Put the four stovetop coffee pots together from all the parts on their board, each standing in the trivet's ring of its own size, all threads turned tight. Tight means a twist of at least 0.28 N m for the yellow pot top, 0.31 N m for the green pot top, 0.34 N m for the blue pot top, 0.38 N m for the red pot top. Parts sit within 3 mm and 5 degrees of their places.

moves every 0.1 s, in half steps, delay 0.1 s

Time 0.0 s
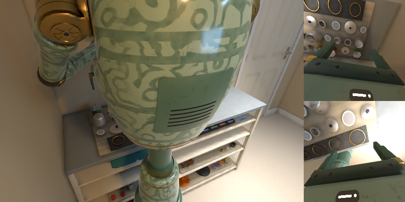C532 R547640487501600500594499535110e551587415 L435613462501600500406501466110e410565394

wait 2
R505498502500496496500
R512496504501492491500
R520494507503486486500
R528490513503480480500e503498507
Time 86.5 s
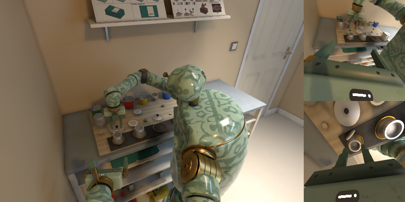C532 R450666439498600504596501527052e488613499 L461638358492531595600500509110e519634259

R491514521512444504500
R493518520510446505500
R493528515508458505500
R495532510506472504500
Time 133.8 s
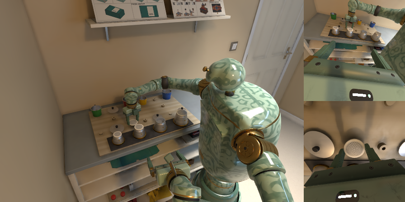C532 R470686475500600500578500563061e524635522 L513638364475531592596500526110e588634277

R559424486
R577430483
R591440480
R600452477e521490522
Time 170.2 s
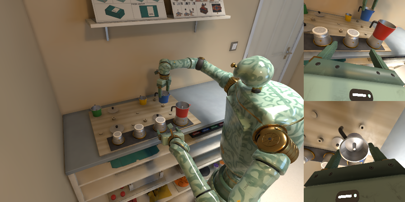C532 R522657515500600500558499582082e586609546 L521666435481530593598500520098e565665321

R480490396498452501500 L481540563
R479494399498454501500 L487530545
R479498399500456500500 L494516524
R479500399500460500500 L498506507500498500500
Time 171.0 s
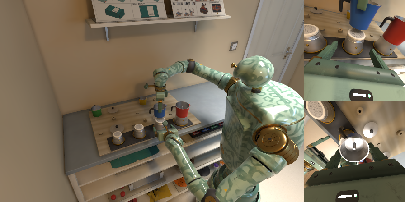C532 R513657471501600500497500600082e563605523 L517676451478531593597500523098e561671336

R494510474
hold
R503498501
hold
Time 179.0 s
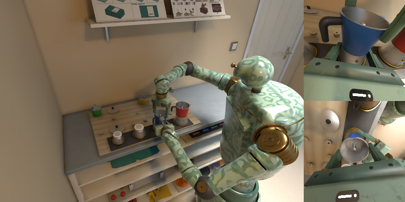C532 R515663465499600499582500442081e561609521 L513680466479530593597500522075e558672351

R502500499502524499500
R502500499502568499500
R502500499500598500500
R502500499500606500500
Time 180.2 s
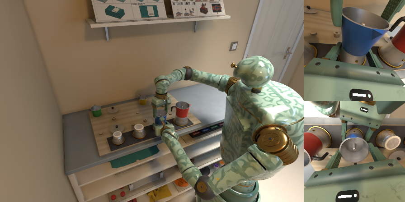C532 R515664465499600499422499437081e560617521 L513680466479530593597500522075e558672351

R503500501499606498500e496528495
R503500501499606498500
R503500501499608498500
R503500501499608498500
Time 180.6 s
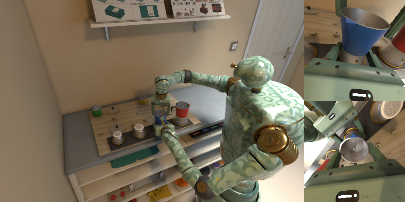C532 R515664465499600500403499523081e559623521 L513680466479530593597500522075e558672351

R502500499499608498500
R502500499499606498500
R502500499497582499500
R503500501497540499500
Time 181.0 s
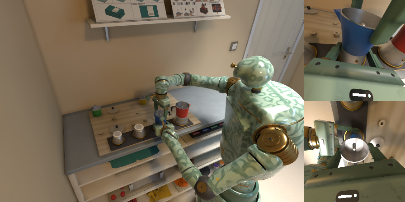C532 R515664465500600501448499585081e559627519 L513680466479530593597500522075e558672351

hold
R504500499
hold
R504500499499498498517
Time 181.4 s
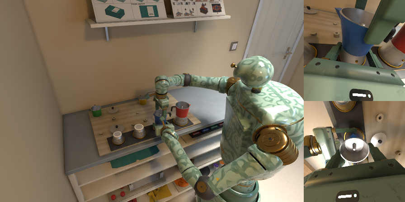C532 R515664465499600500457500590081e559628519 L513680466479530593597501522075e558672351

hold
hold
hold
R500494500498474501500
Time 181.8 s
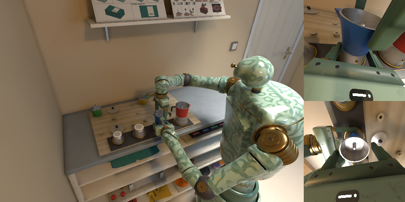C532 R515664465500600500457500590098e559628519 L513680466479530593597500522075e558672351

R500482500499428503500
R500474500501396502500
R500476500500386500500
R500482500500384500500
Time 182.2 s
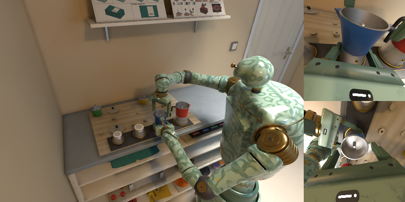C532 R515661465499600500421500562098e559623520 L513680466479530593597500522075e558672351

R500490500500384500500
R500496500500384500500
R500500500501386502500e503484503
R502500499501384502500
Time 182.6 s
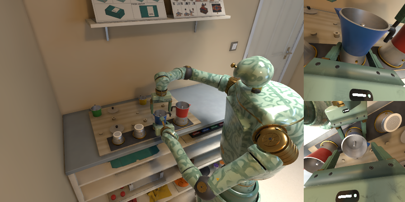C532 R515658465500600500402500479098e560616520 L513680466479530593597500522075e558672351

R500498500500384500500
R500502500500384500500
R502506499500384500500
R502510499500386500500
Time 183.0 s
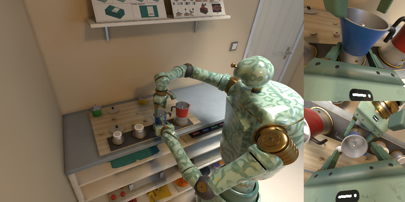C532 R515659465500600500464500407098e560612521 L513680466479530593597500522075e558672351

R500514500498386501500
R500518500498384501500
R503518501500384500500
R502512499500410500500
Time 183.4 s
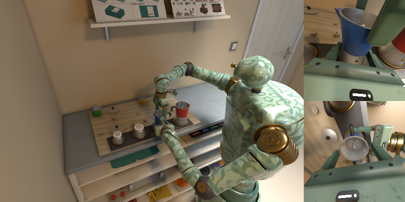C532 R515662465500600500548500412098e561609521 L513680466479530593597500522075e558672351

R500506500500458500500
R500500500500490500474
hold
hold
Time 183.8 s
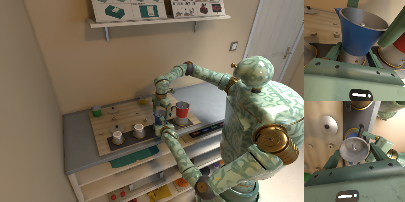C532 R515664465500600500572500430082e561608521 L513680466479530593597500522075e558672351

hold
R502500499500526500500
R502500499500572500500
R502500499500604500500
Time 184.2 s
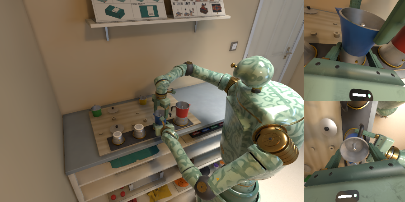C532 R515664465500600500560500420081e561609521 L513680466479530593597500522075e558672351

R502500499500614500500e496524500
R500500500500614500500
R500500500500614500500
R500500500502614499500
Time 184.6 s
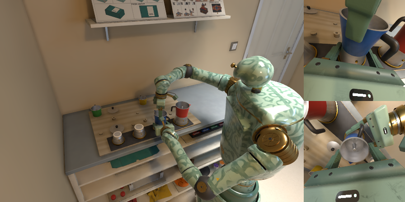C532 R515664465500600499491499400081e560613521 L513680466479530593597500522075e558672351

R500500500502614499500
R502500499499618498500
R501500497500620500500
R500500500500618500500
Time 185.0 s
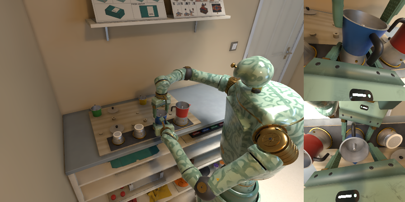C532 R515664465500600500420500441082e560617521 L514680466480528594598499521074e558672351

R497500499500620500500e495532493
R498500501500620500500
R498500501500616500500
R501500502500600500500
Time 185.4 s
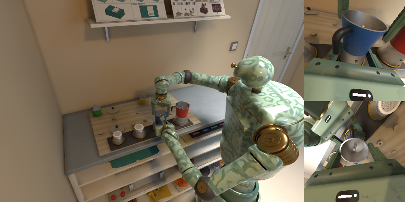C532 R515664465500600500406500535082e559623520 L514679466479529593598500522073e558672351

R501500502498574501500
R503500501500554500500
R503500501500548500500
R503500501500536500500
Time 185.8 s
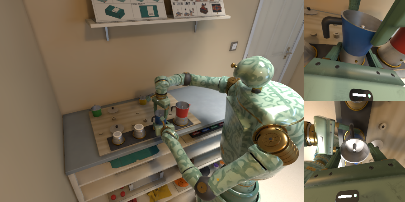C532 R515664465500600500438500578082e559627519 L514679466479529593598500522073e558672351

R503500501500518500500
hold
hold
R503500501500514500500
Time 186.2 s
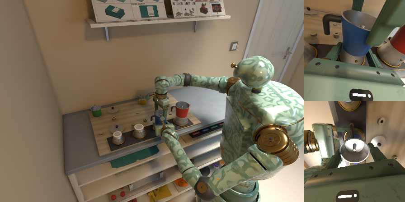C532 R515664465499600499448500585082e559628519 L514679466479529593598500522073e558672351

R503500501500530500500
R504500500502536499500
R504500500502534499500
R504500500499522498500
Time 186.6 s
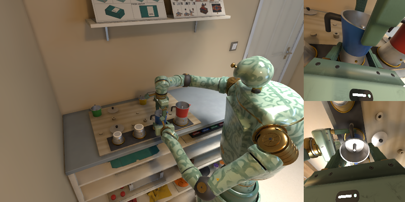C532 R515664465499600500462500592082e559629519 L514679466480529593598500521073e558672351

R503500501499512498500
R503500501
hold
R503500501500506500516 L498508501497494499524
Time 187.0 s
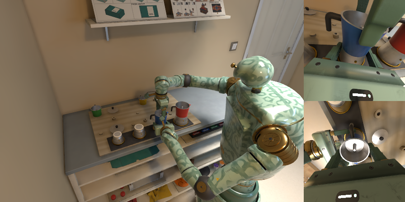C532 R515664465500600500469500595082e559629519 L514679466481529594598500520073e557671351

hold
hold
hold
R502496499 L500498496
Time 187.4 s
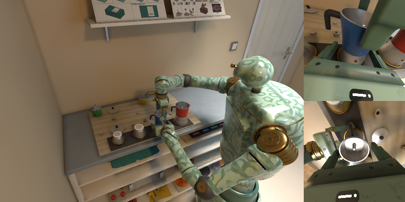C532 R515664465500600500471500596098e559630519 L513681466479531593597500522097e558672351

R502488499 L506492476
R502478499 L510484453
R502472499 L515476432
R502474499 L518474429
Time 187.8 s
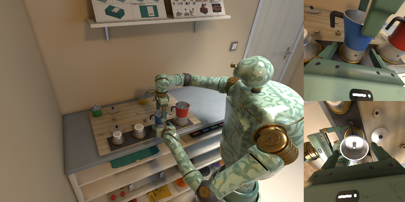C532 R515661465500600500471500596098e559628519 L515678459478531593597500523097e559672346

R500484500 L513484455
L505494485
R501500502
hold
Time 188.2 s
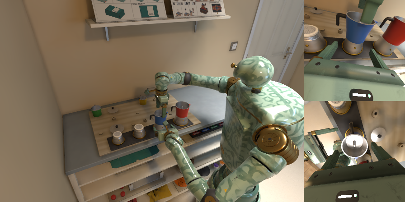C532 R515658465500600500471500596098e558626519 L517676451478531593597500523097e561671336

R504496500500498500500 L501496497
R510480509500490500500 L506488481
R520464524500480500500 L510478460500502500500
R541462546500464500500 L518466440
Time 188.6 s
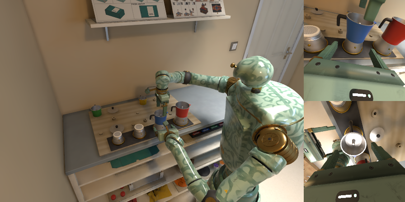C532 R516656467500600500466500594098e559624520 L517674448478531593597500523097e561670335

R560472567500452500497 L521456426500504500500
R569486581500442500500 L524450418500506500500
R573496584500434500500 L525448413500506500500
R572504582502428499500 L526450411500506500500
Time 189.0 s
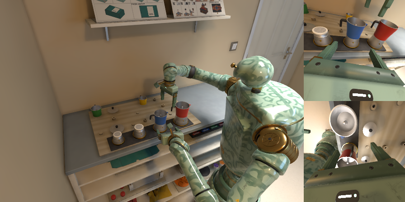C532 R528651482499600499434500575095e569620533 L522664432481531593598500520097e565664320

R572508582501426497496 L529450412500506500500
R569510579501424497500 L529450412502508499500
R565512576500422500496 L526448411502508499500
R562514573500422500500 L526448411500506500500
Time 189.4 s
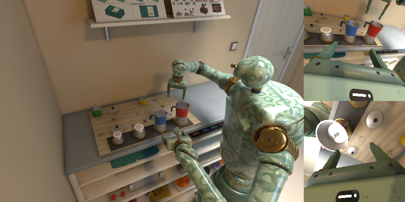C532 R541652497499600500406500535091e588618549 L528655415484531594599500516097e574655304

R561514571502422499500 L526450411500506500500
R561514569502422499500 L527450413502506499500
R557514566500422500495 L526452415502506499500
R557514566500424500500 L520460430
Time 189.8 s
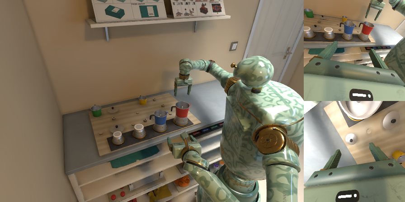C532 R556656515499600499405499470082e609618557 L535643394489531594599500512097e587643291

R555514567502424499500 L514468447500504500500
R555516567502422499500 L508482471
R555518565500422500500
R555518565500422500500
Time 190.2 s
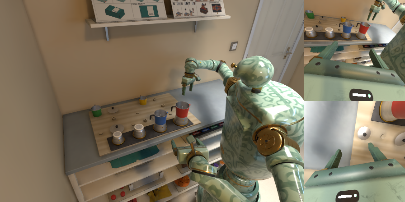C532 R568659529500600499437499423082e630619559 L538638384491531595600500510097e596633285

R557516566501422502500 L500498500
R557516566501422502500
R558518568503422501500e574494476
R559520570502422499500e567492474
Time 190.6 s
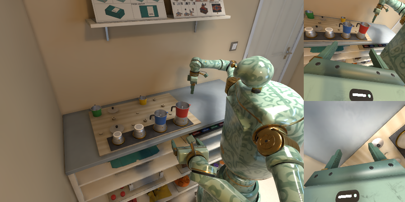C532 R578663542499600499483499402082e649618555 L538638384491531595600500509097e596633285

R559520572500424500500e564486471
R563520576500424500500e557480470
R566522578501424502500e552480469
R569522579501426502500e545482472
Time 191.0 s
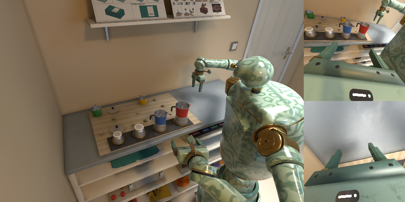C532 R593668560500600499546499411082e663616549 L537638384491531595600500509097e596633285

R569522581503430501500e534482476
R567522579503438501500e524482480
R563522575502446499500e515490488
R554518563502460499500
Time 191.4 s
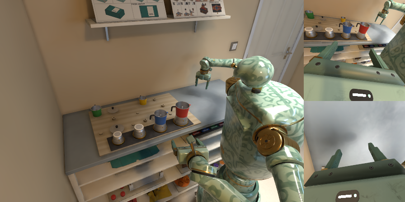C532 R608673578499600499582500443082e671612544 L537638384491531595600500509097e596633285

R542512548500472500500
R523506526500484500500
hold
R500500500502500499500
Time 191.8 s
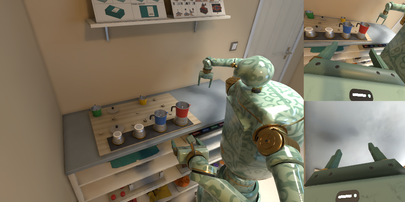C532 R615675586499600499591500459082e672611543 L537638384491531595600500509097e596633285

hold
hold
B502500501
B505501503
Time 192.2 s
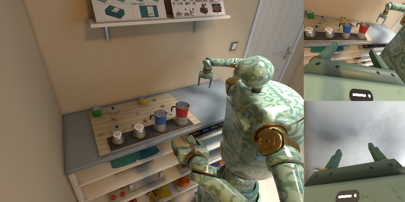C532 R615675586500600500591500459082e672611543 L537638384491531595600500509097e596633285

B508502505
B512503507
B515503509
B518504511
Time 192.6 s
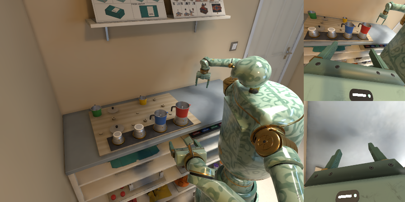C532 R608675585500600500592500461082e667611543 L534638382489531594599501511097e595633284

B521505513
B524505515
B527506517
B529507518
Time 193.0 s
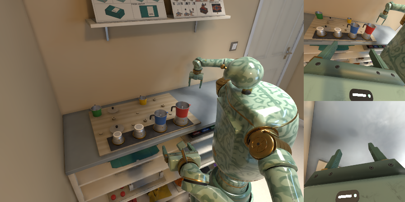C532 R594675583500600500593500464082e653611543 L527638377486531594599500515097e591633281

B531507518
R499498498 B532507519
B534508521
B535508522
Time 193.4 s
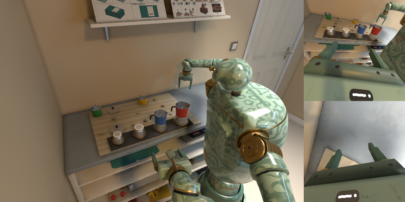C532 R568675577500600500595500470082e633611541 L515638367480531593598500521097e585633276

B535508522
B535508522
B536508521
B536508521
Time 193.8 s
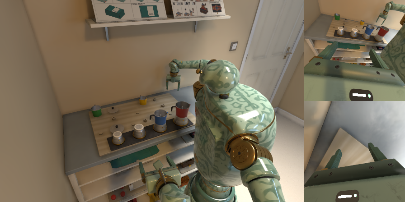C532 R542675569500600500597500476082e609611538 L503638356474531591596500528097e579633271

B534508521
B533508521
B532507520
B531507519
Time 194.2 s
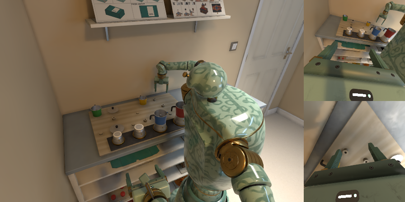C532 R518675560500600500598500483082e586611533 L492638345468531590594500534097e574633264

B528506517
B526506516
B524505514
B521504512
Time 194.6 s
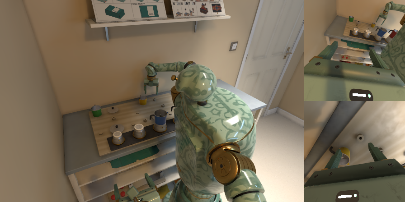C532 R500675552500600500599500487082e567611528 L484638337464531588593500538097e569633259

B517504511
B514504509
B511503507
B508501505
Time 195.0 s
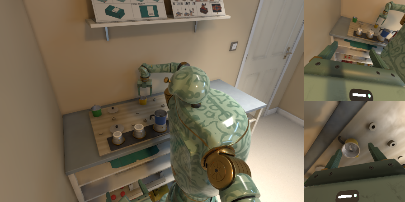C532 R487675546500600500600500491082e556611524 L479638330461531587591500541097e567633255

B504500503
hold
hold
hold
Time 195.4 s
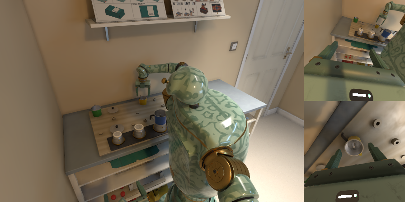C532 R484675545500600500600500492082e552611523 L478638329460531586591500542097e566633255

hold
hold
hold
R491506493500480500500
